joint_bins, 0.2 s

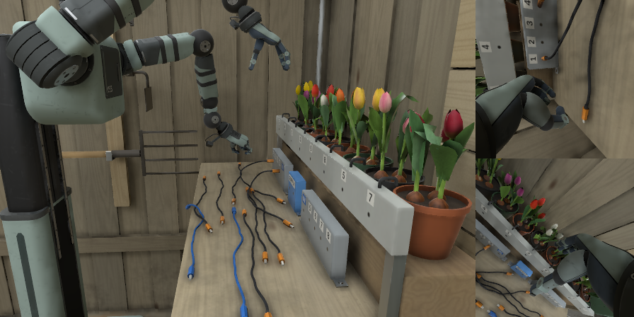R joints 131 -12 73 60 76 -12 -17, 550 81 1209, 0 0 -100, 100 0 0, 81, tips 13 -10 103, 18 89 104, 3 90 105, -11 90 102. L joints 109 17 -25 102 -25 42 -59, 500 439 862, 21 53 -82, -92 38 1, 13, tips 14 -22 91, 14 -57 91, 5 -37 62, -8 -34 56. Torso joints 798. Base. Camera 405 -891 1198, 5 96 -26, 100 -6 -1

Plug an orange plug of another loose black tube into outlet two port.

128 128 128 128 128 128 128 255 128 128 128 128 128 128 128 128 128 128 128 128 123 134 148 121 174 132 165 41 128 128 128 128 128 128 128 128 128 128 128 128 128 128 128 128
